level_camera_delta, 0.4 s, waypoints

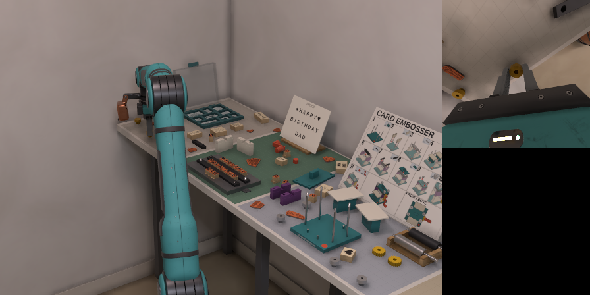R -274 1068 2503, 0 100 0, 13 0 -99, 27. Camera 1904, 0 41 91, 100 0 0

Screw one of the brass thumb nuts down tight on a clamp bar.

R545434448500474500473
